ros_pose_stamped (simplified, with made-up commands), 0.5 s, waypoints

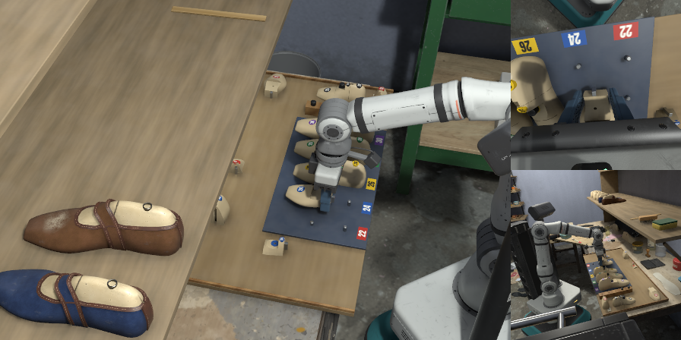R 303 310 52, 0 0 -100, -73 68 0, 43. Base. Camera -676 995 1293, 64 -33 -70, -46 -89 0
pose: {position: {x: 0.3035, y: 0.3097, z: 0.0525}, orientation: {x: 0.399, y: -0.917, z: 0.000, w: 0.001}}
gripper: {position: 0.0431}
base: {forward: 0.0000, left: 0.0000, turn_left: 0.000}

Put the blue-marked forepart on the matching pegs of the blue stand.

pose: {position: {x: 0.3095, y: 0.2870, z: 0.0481}, orientation: {x: 0.426, y: -0.905, z: 0.000, w: 0.001}}
gripper: {position: 0.0331}
